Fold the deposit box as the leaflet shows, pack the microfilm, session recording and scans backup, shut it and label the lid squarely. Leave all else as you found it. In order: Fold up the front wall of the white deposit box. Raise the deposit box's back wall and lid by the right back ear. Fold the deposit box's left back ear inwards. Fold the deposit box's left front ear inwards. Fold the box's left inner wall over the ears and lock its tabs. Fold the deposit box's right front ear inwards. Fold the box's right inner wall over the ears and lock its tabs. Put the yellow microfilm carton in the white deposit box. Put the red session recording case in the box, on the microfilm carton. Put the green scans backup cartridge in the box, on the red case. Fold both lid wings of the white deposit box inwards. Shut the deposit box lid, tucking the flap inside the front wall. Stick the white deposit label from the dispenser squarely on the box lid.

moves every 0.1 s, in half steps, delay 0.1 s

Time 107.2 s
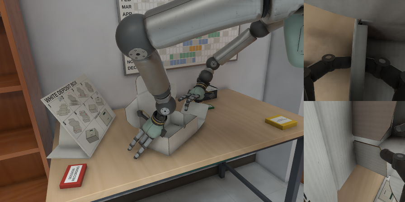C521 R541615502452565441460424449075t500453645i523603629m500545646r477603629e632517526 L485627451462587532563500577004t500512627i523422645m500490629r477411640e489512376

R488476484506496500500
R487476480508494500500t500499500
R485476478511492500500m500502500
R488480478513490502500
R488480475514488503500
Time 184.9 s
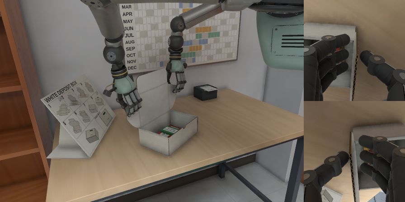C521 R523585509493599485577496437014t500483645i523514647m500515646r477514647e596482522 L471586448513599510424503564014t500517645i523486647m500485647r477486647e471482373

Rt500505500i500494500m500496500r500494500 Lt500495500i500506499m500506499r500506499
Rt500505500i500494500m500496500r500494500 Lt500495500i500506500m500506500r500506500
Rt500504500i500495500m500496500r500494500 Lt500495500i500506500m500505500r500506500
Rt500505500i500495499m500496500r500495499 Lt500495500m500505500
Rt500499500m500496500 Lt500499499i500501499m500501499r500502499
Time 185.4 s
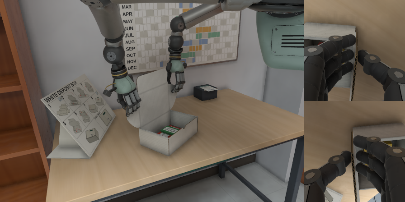C521 R522585509493599485577496437003t500489645i523507647m500509646r477507647e596482522 L471586448513599510424503564001t500511645i523493647m500492647r477493647e471482373

Rt500499500i500499500m500496501r500499500 Lt500493497i500504498m500503499r500504498
Rt500505498i500497499m500499500r500497499 Lt500488493i500507496m500505497r500507496
Rt500512495i500495498m500497498r500494498 Lt500484492i500508496m500507497r500509496
Rt500518492i500492496m500494496r500491496 Lt500485493
Li500508497m500507497
Ri500491496r500491496
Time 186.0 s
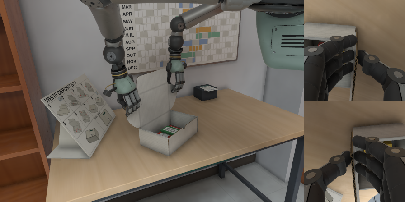C521 R522585509493599485577496437000t500490645i523506647m500506646r477506647e596482522 L471586448513599510424503564000t500510644i523494646m500494646r477494647e471482373

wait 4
R502496496 L501496499
hold
hold
hold
R507498493500514500500 L509496495499484499500
R510498488499530499500e504500502 L516496491497468497500
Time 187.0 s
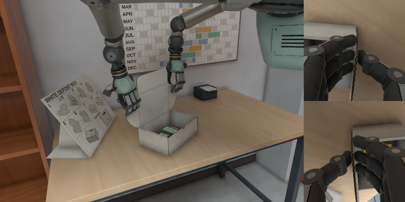C521 R523585509493599485577496437000t500491645i523506647m500506646r477506647e596482522 L471586448513599510424503564000t500510644i523494647m500494646r477494647e471482373

R513498485497536497500e510504505 L519498488497462497500
R512496484497536497500 L517498489497460497500e499504493
R514498482497538497500r500490495 L519498491496462496500e499504496
R509498483497538497500 L519496494497462497500
R509500481497538497500 L522500494497462497500i500506497r500510495
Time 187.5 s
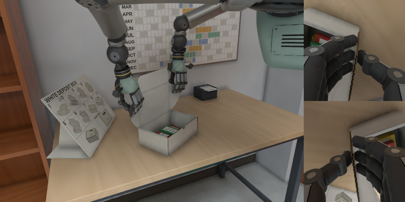C521 R525585506491599486554493416000t500490645i523505646m500506646r477507647e600483524 L475586446512599512407507536000t500510644i523495646m500494646r477493647e470483369

R508498482497538500500 L521498497499462496500
R508498479497538500500 L521498497499462496500
R507498478496538498500 L523498498499462496500
R505498479496538498500 L521498500500462494500
R504498480494538500500 L520498501500462494500
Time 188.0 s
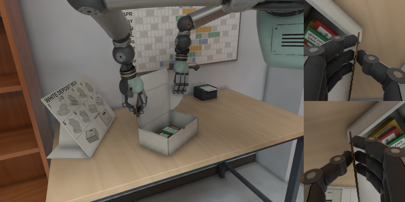C521 R527585501488598487521490403000t500490645i523505646m500506646r477506647e604486526 L480586445510598514401510501000t500510644i523495646m500494646r477494646e470486365

R502500479496538501500 L520498501502462496500
R501500477496538501500 L521498502502462496500
R500500479496536501500 L521498505502462496500
R498498480496538501500 L518498505502462496500
R498498480496538501500 L518498505502462496500e500508503
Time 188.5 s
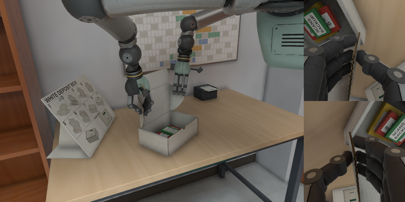C521 R527585497483598489486486402000t500490645i523506647m500506646r477506647e606490526 L484586446508598519407514466000t500510644i523495646m500494646r477494646e469490363

R497500479496538504500e500510500 L520498507503462497500e500506506
R497500481496536504500e499506499 L518498508503464497500e500508503
R497498481496536504500e496508498 L517498509504462496500e501514504
R494500481496538504500e493512498 L515500511504462496500e501512501
R494502481498536504500 L515502508504466499500
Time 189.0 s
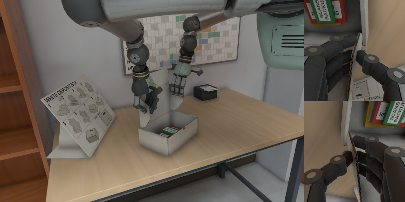C521 R526585492478597492453482413000t500491645i523506647m500506646r477506647e607492527 L488586448504597524425518436000t500510644i523494647m500494646r477494646e469492363

R505508479507522513500 L519506497511478509500i500509496m500506498r500508497
R516514479515508522500 L523514487518490519500
R525518477519502526500 L526518479522496524500
R526522479521500526500 L526522479523500525500
R525524480523498528500 L525524480521500526500
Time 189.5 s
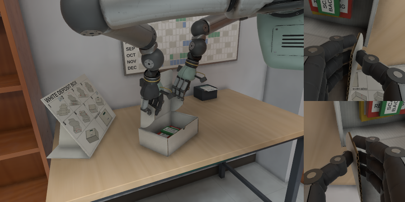C521 R528588488463593503441480422000t500491644i523506647m500507646r477506646e611497527 L493588447489593535436520426000t500509644i523494647m500494646r477494646e469497359

R521526481523498528500 L522526483521500526500e504536478
R521528481520498528500e540544499 L522528485521502526500e506542471
R519528482521500526500 L520528487521502526500e507544466
R515524486517500522500t500514493i500489495m500494498 L516524491519500521500e507530475
R515520492514500515500e537536496 L512518492514500515500e505518487
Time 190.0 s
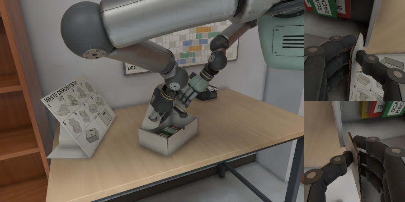C521 R533594483442579520446481418000t500491644i523507647m500507646r477505646e620507527 L499595443468579553431519430000t500509644i523493647m500494646r477495646e470507351

R509516492511498512500e522532494 L513514496511502512500e501504510
R512516492511498512500e503530492 L509514495509502513500e499496531
R511510500509498510500e495518494 L502506493508500512500e499494531
hold
hold
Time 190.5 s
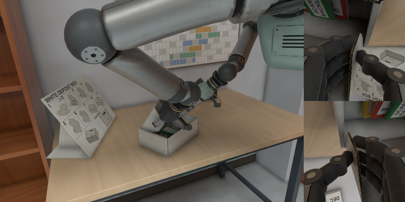C521 R535597482433569528448483416000t500491644i523506647m500507646r477506647e624515526 L500599441459569559429517432000t500509644i523493647m500494646r477495646e471509354

Ri500491496r500488495
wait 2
Lt500491496i500506497m500504498r500505498
Lt500498499i500502499m500501499r500501499
Lt500501500i500499500m500499500r500499500
hold
Lt500501500i500499500m500499500r500499500
Li500499500m500499500r500499500
Lt500503500i500496500m500496500r500496500
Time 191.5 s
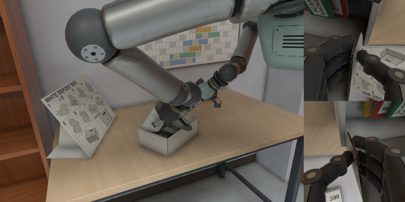C521 R535597482432568528448483416000t500491644i523506646m500507646r477507647e624515526 L500598441459569560429517432001t500512645i523492647m500493647r477493647e471509355

Lt500508500i500491500m500491500r500491500
Lt500512500i500489500m500490500r500489500
Lt500512500i500492500m500492500
Lt500510499
Lt500501500
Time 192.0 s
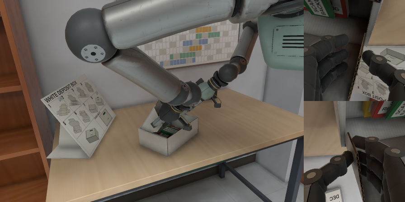C521 R535597482432568528448483416000t500491644i523506646m500507646r477507647e624515526 L500598441459569560429517432021t500522645i523483647m500483646r477483647e471509355

Lt500497500
Lt500495501
Lt500496500
hold
L507500493
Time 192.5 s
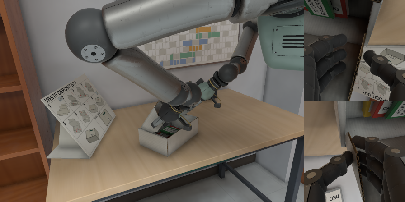C521 R535597482432568528448483416000t500491644i523506646m500507646r477507647e624515526 L500598441459569560429517432023t500522645i523481647m500481647r477481647e471509355

L525500477e504514504
L538500462500502500500e507524513
R503502497 L543506450497506503500e512538519
L541510447494508505500m500499500e520564504
L530506456491512505500t500504500i500496500m500496500r500496500e512544475
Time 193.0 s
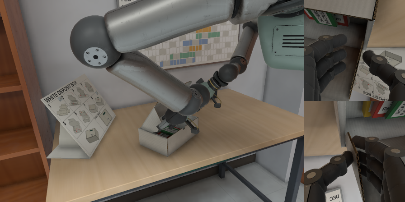C521 R535597482432568528448483416000t500491644i523506646m500507646r477507647e624515526 L507599434460569560427516433022t500521645i523481647m500481647r477481647e472513357

L515496472488520505500t500507500i500492500m500492500r500492500e498496439
Rt500513494m500494497r500487494 L505486487487524504500t500510500i500490500m500490500r500490500e491462416
L502486490486524502500t500512500i500489500m500489500r500489500e492454423
L502486493486522502500t500512500i500488500m500488500r500488500e492454447
L500486494486522502500t500512500i500488500m500488500r500488500
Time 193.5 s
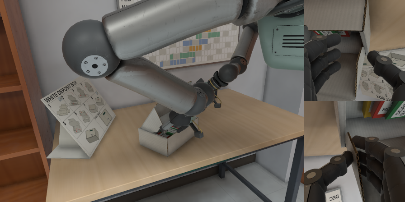C521 R535598482432568528449483416000t500491644i523506646m500507646r477507647e624515526 L511598428468574559416506446040t500530645i523472647m500471647r477471647e472513343

L499484493484524501500t500513500i500488500m500488500r500488500
L496480493480528502500t500510500i500490500m500491500r500491500e493462493
L495480494477530502500t500507500e491464508
L495480494477532502500m500497500e488456522
L495478494479534503500e492444532
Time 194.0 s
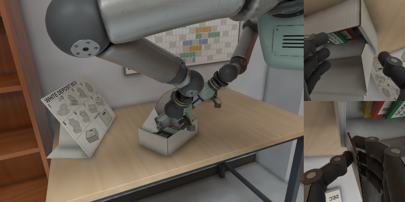C521 R535598482432568528449483416000t500491644i523506647m500507646r477506647e624515526 L510593427479582553406498467070t500545645i523456647m500456647r477457647e471502339

L496478496479534503500e492446532
L496476496479532503500
L496478496479530503500
L496478498479532503500
L496478498479532503500
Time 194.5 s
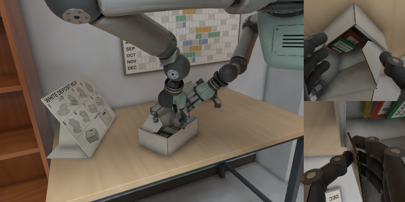C521 R535598482432568528449483416000t500491644i523506647m500507646r477506647e624515526 L509588426491591541400491498073t500546645i523455647m500455647r477456647e469489346

L496476498479532503500
L497476497479532503500
L499476499480532502500
L497476500480534502500
L496476501479532503500e507460543
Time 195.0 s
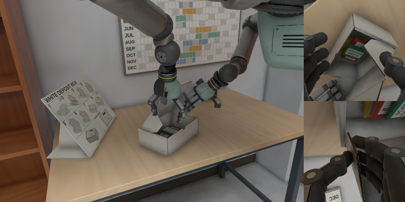C521 R535598482432568528449483416000t500491644i523506647m500507646r477506647e624515526 L508582425499597524405492530073t500546645i523455647m500455647r477456647e469479354

L497472503479532503500e511458550
L498464510479532503500e513458553
L501456518481532503500e519458556
L504442537486524502500e527448562
L505428555490514501500e533440559
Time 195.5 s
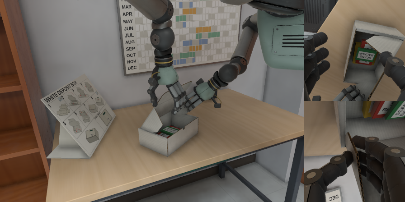C521 R535598482432568528449483416000t500491644i523506647m500507646r477506647e624515526 L506573427501600505419498558073t500546645i523455647m500455647r477456647e472468367

L505420571e536442557
L511424577
L523446585500502500500
L536474589
L545496594
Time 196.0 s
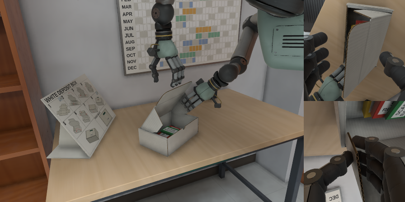C521 R535598482432568528449484416000t500491644i523506647m500507646r477507647e624515526 L509555447500600500423500564073t500546645i523455647m500455647r477456647e482455383

L549504598
L550506596
L548506591e564510585
L533504559
L513500523
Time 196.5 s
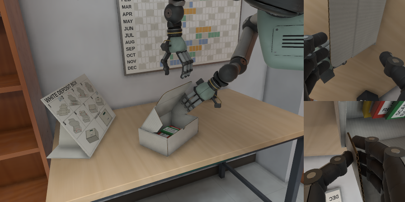C521 R535598482432568528449483416000t500491644i523506647m500507646r477507647e624515526 L522556473500600500423501564073t500546645i523455647m500455647r477456647e496458407

Rt500512495i500490495r500486493
hold
hold
hold
L506522489500504500500
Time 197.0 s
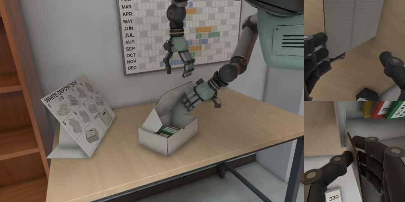C521 R535598482432568528449484416000t500491645i523505646m500507646r477506647e624515526 L523556476500600500423500564073t500546645i523455647m500455647r477456647e499458410

L508544479500510500500
L505540482
L502524490
L502518496
L500518497
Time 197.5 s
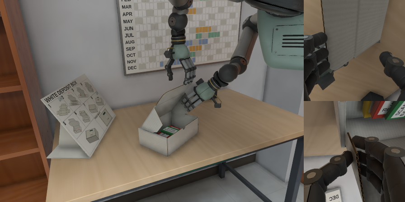C521 R535598482432568528449484416000t500491645i523505646m500507646r477506647e624515526 L525563474500600500426500567074t500546645i523454647m500455647r477455647e497462410

L502516496501500504500i500502500
R500500497 L502516493505500506500i500504500m500503500r500502500
L505516490505500506500i500505500m500504500r500503500
L505516490505498506500i500506500m500505500r500504500
L505518490507498507500i500507500m500505500r500505500
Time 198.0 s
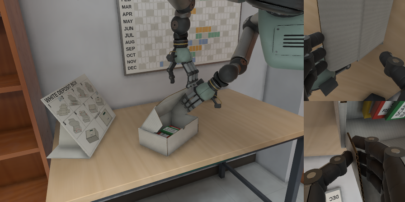C521 R535598482432568528449484416000t500490645i523505646m500507646r477506647e624515526 L527567472499600501426499568076t500546645i523451646m500452646r477452646e497464411

L505518490507500507500i500507500m500505501
Li500507500m500506501r500505500
Li500507500
Li500507500
Lr500504501
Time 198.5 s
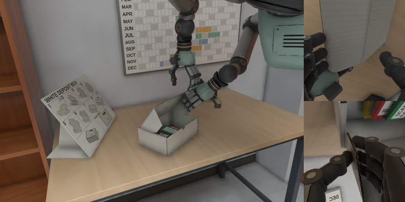C521 R535598482432568528449483416000t500490645i523505646m500506646r477506647e624515526 L528569470496600504426495567075t500546645i523454646m500454646r477454646e496465411

Rt500510496i500493497m500496499r500490495 Li500507501m500506501r500504501
Rt500503499i500498499m500499500r500496499 Lm500506500
Rt500499500i500501500m500501500r500501500 Li500507501r500505500
hold
Rm500501499r500501499
Rt500500499i500501500m500501500 Lr500503501
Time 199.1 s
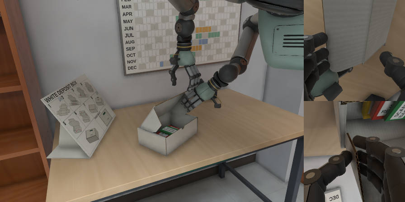C521 R535598482432568528449483416002t500488645i523507647m500508646r477508647e624515526 L528569470496600504426495567073t500547645i523456647m500456646r477456646e496465411

Rt500497500i500503500m500503500r500503500 L497504500503500503500
Rt500493499i500508500m500507500r500508500
Rt500489499i500511500m500510500r500510500 Li500504500m500502501r500501500
Rt500493500 Li500501500m500499501r500499500
Li500496500m500497500r500497500
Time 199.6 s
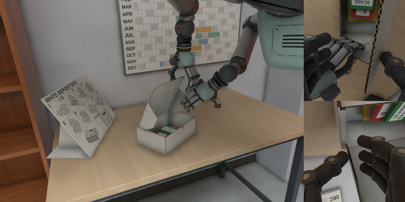C521 R535598482432568528449483416016t500481644i523515647m500515646r477516647e624515526 L527570471495600504426494567070t500547645i523460647m500459647r477458647e496465411

Li500495500m500497500
hold
hold
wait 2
R505498493
R522500483e510516496 Lt500499500
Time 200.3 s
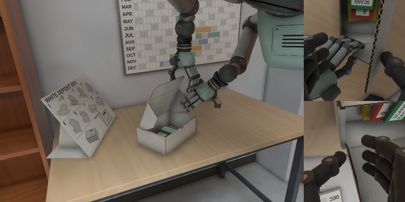C521 R535598482432568528449483416022t500479645i523519647m500519646r477519647e624515526 L528570471495600505426493567073t500547645i523456647m500456647r477456647e496465411

R541502471e516532491
R563508462503496497500e529554481
R570512463506492495500e544560476
R553514487500492494500
R525508512490496495500
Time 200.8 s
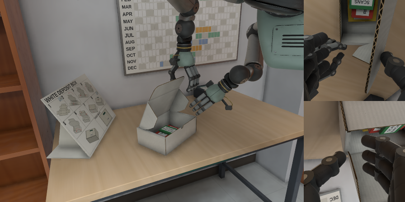C521 R547599476433570526451485414022t500479645i523519647m500519646r477519647e630525522 L528570471495600505426493567073t500547645i523456647m500456647r477456647e496465411

R514508525486496494500
R514508528485496492500
R511508536481496491500 Lt500499500
R508510547474496489500
R499512552468494486500e532454506
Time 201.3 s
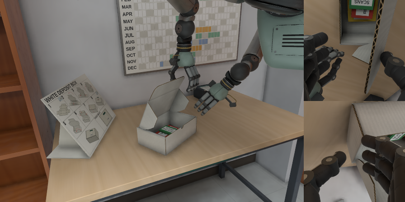C521 R551602482436576514454477414022t500479645i523519647m500519646r477519647e644511526 L528570471495600505426493567073t500547645i523456647m500456647r477456647e496465411

R484510550465494486500e505466506
R471510548464494484500 Lt500498500
R460510542465494486500
R454510539465494486500
R453510535465494486500
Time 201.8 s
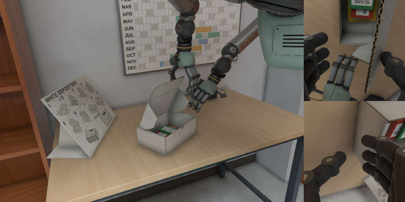C521 R546606495446583486454457422022t500479645i523519647m500519646r477519647e644503528 L528570471495600505426493567073t500546645i523456647m500456647r477456647e496465411

R453508538465494486500
R453510538465494486500 Lt500499500
R450510537465494486500
R453512535467494487500
R463506528474496489500
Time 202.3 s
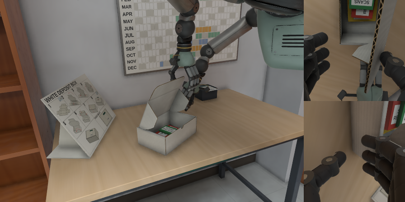C521 R534609505459580457451441436022t500479645i523519647m500519646r477519647e625505528 L528570471495600505426493567072t500546645i523456647m500456647r477456647e496465411

R484502512487498495500
Lt500500499
hold
hold
R465508524500504500500 Lt500500501
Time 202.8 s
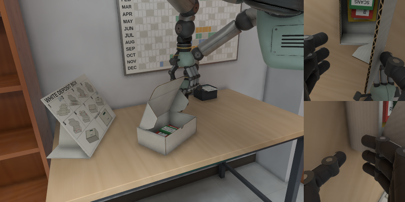C521 R529610509464576446449436443022t500479645i523519647m500519646r477519647e615507527 L528570471495600505426493567073t500547644i523456647m500456647r477456647e496465411

R428518549501508499500
R415522543503508500500
R423520522503506500500
R440516487
R455510460
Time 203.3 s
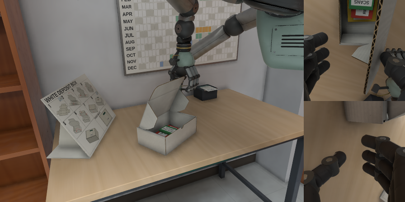C521 R513615518462576448446436445022t500479645i523519647m500519646r477519647e598513520 L527570471495600505426493567073t500547645i523456647m500456647r477456647e496465411

R471510448501502501500
R481506450e489506494
R502504460
R515498472
R515498484 Lt500499500
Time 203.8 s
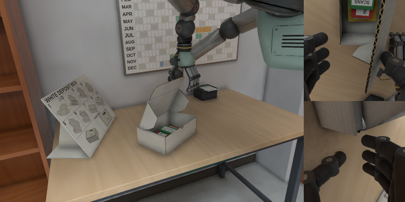C521 R506618507461577449446436446022t500479645i523519647m500519646r477519647e594516517 L528570471495600505426493567074t500547645i523456647m500456647r477456647e496465411

Lt500499499
hold
hold
hold
L519508485500498500500t500499500
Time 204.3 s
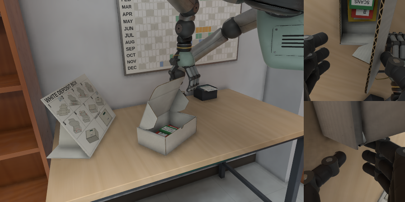C521 R508618505461577449446436446022t500479645i523519647m500519646r477519647e597515519 L528570471495600505426493567073t500547645i523456647m500456647r477456647e496465411

L538520473500496500500
R503496497 L544526465499498499500
L538530465
L535536468497500497500
L533540467496500496500e501528510
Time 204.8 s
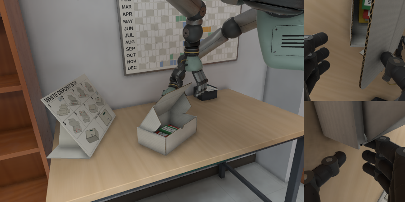C521 R508617505461577449446436446022t500479645i523519647m500519646r477519647e597515519 L535575465495600504425494566074t500547645i523456647m500456647r477456647e496468412

L530542470495500494500e501530510
L528544474493500493500t500498501e501534510
L524548478492500491500e500540508
L516550482491500490500e497542506
L510554488491500487500t500497500e500544506
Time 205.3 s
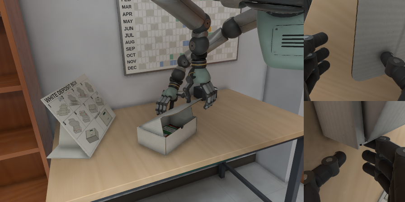C521 R508618505461576449446436446022t500479645i523519647m500519646r477519647e597515519 L543587458501600499425502566074t500548645i523456647m500456647r477456647e497477415

R500498497 L503556494491500487500e498544504
L491554505492500488500e501544504
L479546516493500493500e505538509
L466530525499500499500t500501500
L462518529504500504500
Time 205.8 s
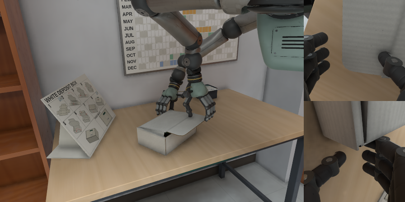C521 R508618505461577449446436446022t500479645i523519647m500519646r477519647e597516519 L543601459511599490426515565070t500544645i523456647m500456647r477456647e498488417

L471508521t500506501
Lt500509501
Ri500501500 Lt500507500
Lt500506500
L500500497503500503500
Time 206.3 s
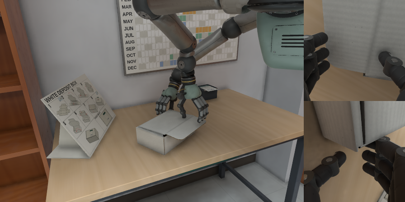C521 R508617505460576449446436446022t500479645i523518646m500519646r477519647e597515519 L538604463509599492425512565072t500546645i523456647m500456647r477456647e498489417

L500504492511502512500
L501508486520502522500
Ri500501500 L501510486526502528500
L502510487526502528500t500500499
L505512487526502528500t500498500
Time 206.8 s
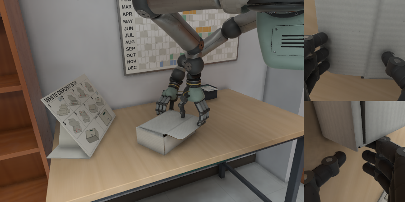C521 R508618505461576449446436446022t500479645i523519646m500519646r477519647e597515519 L537605462495600505426493567076t500549645i523456647m500456647r477455647e499488418

Ri500502501 L508514488527500530500m500499500e521534516
L506516489526500531500t500498500m500499499r500499499e521562514
L503518492526500531500e530564518
L502522493526500531500
L500516494524500527500t500499500
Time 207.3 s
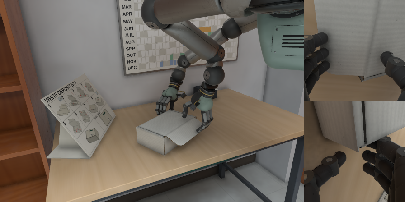C521 R508618505461576449446436446022t500479645i523520647m500519646r477519647e597516519 L538609461469591528433459562075t500548645i523456647m500455646r477455646e505498422

L500496497i500498500
Ri500499500 L497474500499500499500
L493464501492498491500
L491460502491498490500
Ri500499499 L491458505492500491500e479452486
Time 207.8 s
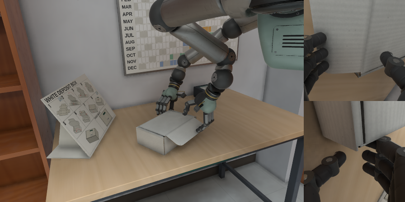C521 R508618505461577449446436446022t500479645i523520647m500519646r477519647e596515519 L538606461463586534437449558075t500547645i523454646m500455646r477454646e509498424

L491460508e486452494
L488462511497500497500i500501500r500501500e483462491
L485466514496500496500
L479468516496500496500
L475472517497500497500
